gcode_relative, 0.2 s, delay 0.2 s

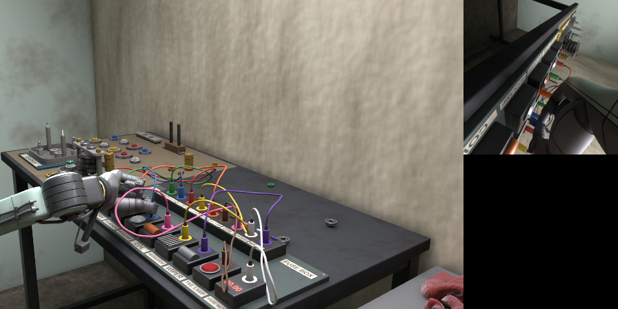R 425 -288 69, 73 -61 -31, 63 78 -4, 0, tips 24 42 129, 25 66 131, 8 55 74, -14 52 66. Base. Camera -471 -829 476, 89 36 -27, 38 -93 2

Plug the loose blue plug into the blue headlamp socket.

G91 G1 X1.6 Y0.4 Z-1.2
M100 (thumb) 0.5 4.1 -2.8
M100 (index) 0.8 -3.8 -2.6
